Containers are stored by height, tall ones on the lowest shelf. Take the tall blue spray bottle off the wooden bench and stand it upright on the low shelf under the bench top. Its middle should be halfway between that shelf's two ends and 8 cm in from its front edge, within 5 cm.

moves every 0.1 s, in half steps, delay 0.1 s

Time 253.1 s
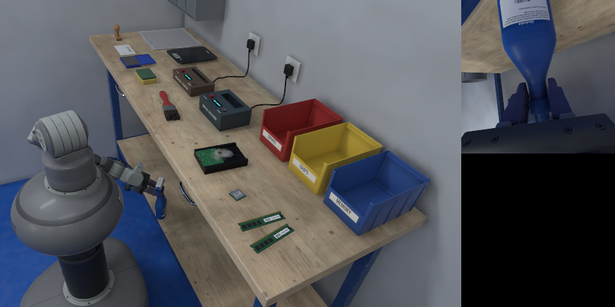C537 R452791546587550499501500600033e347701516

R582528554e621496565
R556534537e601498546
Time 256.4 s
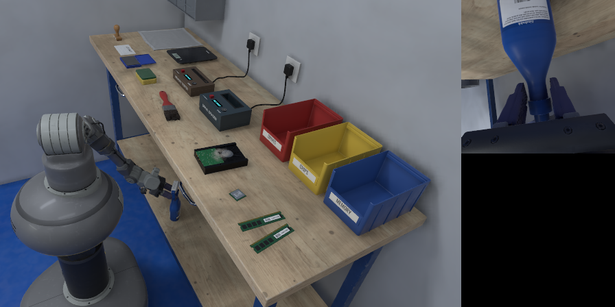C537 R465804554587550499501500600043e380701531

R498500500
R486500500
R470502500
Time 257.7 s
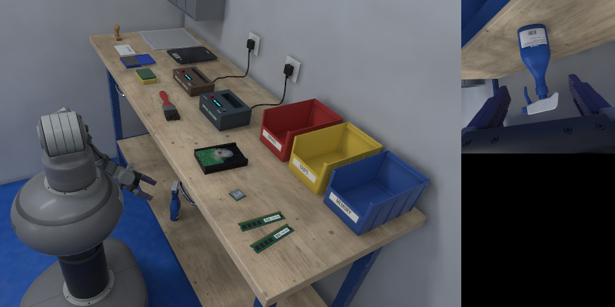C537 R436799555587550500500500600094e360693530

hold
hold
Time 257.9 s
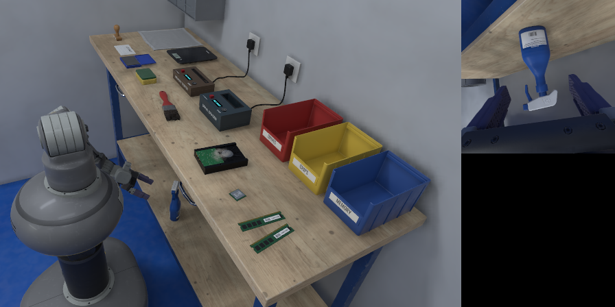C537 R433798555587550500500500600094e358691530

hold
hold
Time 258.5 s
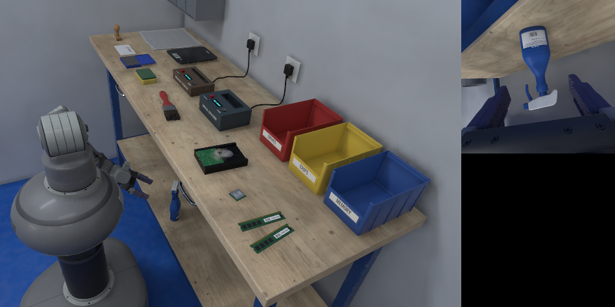C537 R433798555587550500500500600094e358691530

hold
hold
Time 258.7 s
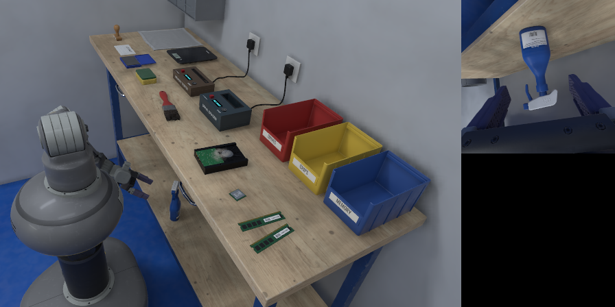C537 R433798555587550500500500600094e358691530

done
